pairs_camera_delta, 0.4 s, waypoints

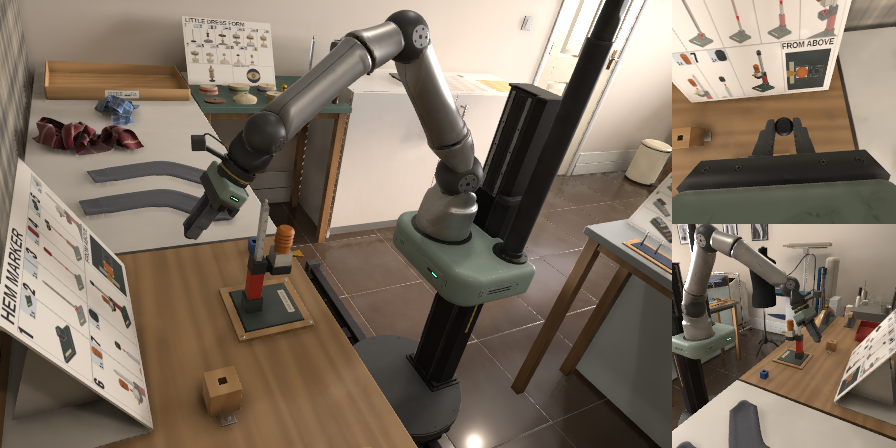R -268 6 881, -63 75 18, -42 -53 73, 25. Camera 1471, 16 -84 -51

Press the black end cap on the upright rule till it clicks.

position x=+92 y=-63 z=-51 rotation rx=-0.4 ry=-0.7 rz=+0.0 grip=-10
